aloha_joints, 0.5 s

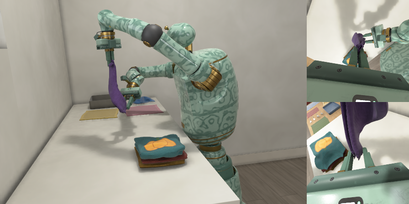R joints 98 32 -91 124 -145 50 -141, 472 63 980, 38 75 -55, 86 -50 -8, 28. L joints 143 9 -102 60 -101 133 -59, 523 58 1200, 0 1 -100, -88 -47 0, 5. Torso joints 239. Base. Camera 506 1371 1282, -13 -97 -22, -99 15 -6
[2.496, 0.149, -1.788, 1.056, -1.770, 2.324, -1.028, 0.04, 1.718, 0.553, -1.584, 2.170, -2.532, 0.874, -2.463, 0.25, 0.239, 0.000, 0.000, 0.000]

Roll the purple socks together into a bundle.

[2.497, 0.149, -1.789, 1.056, -1.769, 2.324, -1.030, 0.00, 1.718, 0.554, -1.584, 2.165, -2.526, 0.869, -2.467, 0.16, 0.239, 0.000, 0.000, 0.000]
